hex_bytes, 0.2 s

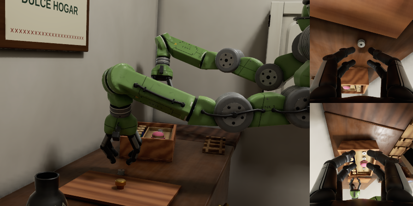R 31 189 1474, -3 94 -34, 100 0 -9, 26, tips 19 -21 147, 18 21 147, -18 21 146, -18 -21 147. L -83 309 1028, 3 94 34, -100 0 10, 30, tips 18 23 146, 18 -22 146, -18 -23 146, -18 23 147. Base. Camera 359, 1 14 99, 100 -5 0

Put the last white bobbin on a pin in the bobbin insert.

7FC804801800800800CA1800800800800800800800800800800800800800800800800800800C4A800800800800800800800800800800800800800800800
